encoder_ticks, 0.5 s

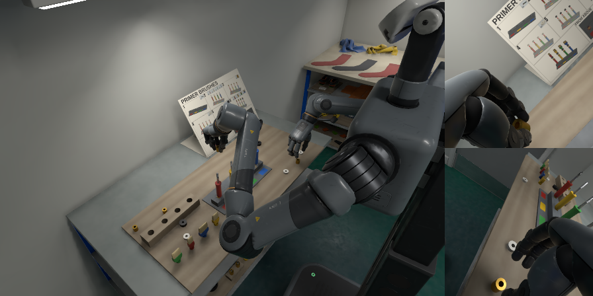R joints -21 52 -5 137 72 -71 -45, 351 -226 77, 0 -1 -100, 27 96 -1, 39, tips 17 19 124, 26 75 125, 6 75 124, -13 40 67. L joints 35 40 -39 122 33 -86 44, 553 77 224, 0 -1 -100, -95 31 -1, 8, tips 17 -34 123, 25 -59 124, 6 -59 124, -13 -41 58. Torso joints 750. Camera 38 711 875, 48 -61 -63, -81 -58 -6
1814,2642,1995,3606,2867,1242,1538,39,17,19,124,26,75,125,6,75,124,-13,40,67,2449,2509,1610,3441,2421,1072,2546,8,17,-34,123,25,-59,124,6,-59,124,-13,-41,58,750

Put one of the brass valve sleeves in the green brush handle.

1814,2642,1994,3607,2866,1242,1538,39,17,19,123,26,75,125,6,75,124,-13,40,67,2469,2419,1485,3463,2346,1057,2585,0,18,-46,119,24,-52,122,6,-53,122,-13,-42,56,750
